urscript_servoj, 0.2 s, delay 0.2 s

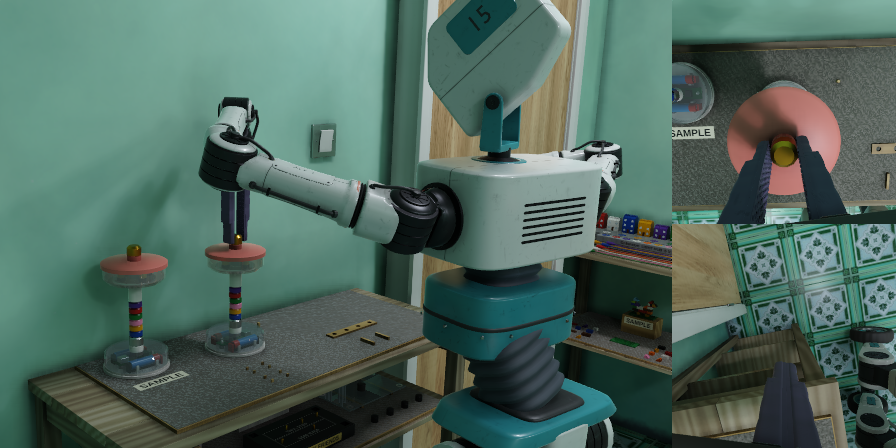R joints 109 65 -113 111 -85 81 -35, 420 -319 107, 0 0 -100, -98 18 0, 0. L joints 115 51 -100 86 -75 101 -129, 495 317 256, 0 0 -100, 27 -96 0, 27. Torso joints 363. Base. Camera -855 1059 621, 78 -58 -21, -59 -81 3
servoj([1.8971, 1.1281, -1.9754, 1.9403, -1.4800, 1.4206, -0.6164]) # right
rq_move(255) # right
servoj([2.0057, 0.8898, -1.7402, 1.5022, -1.3140, 1.7562, -2.2499]) # left
rq_move(202) # left
set_torso([0.363])
set_base([0.000, 0.000, 0.0000])

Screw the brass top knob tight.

servoj([1.8988, 1.1282, -1.9745, 1.9403, -1.4785, 1.4227, -0.6166]) # right
rq_move(254) # right
servoj([2.0199, 0.8886, -1.7580, 1.5041, -1.3037, 1.7491, -2.4593]) # left
rq_move(172) # left
set_torso([0.362])
set_base([0.000, 0.000, 0.0001])
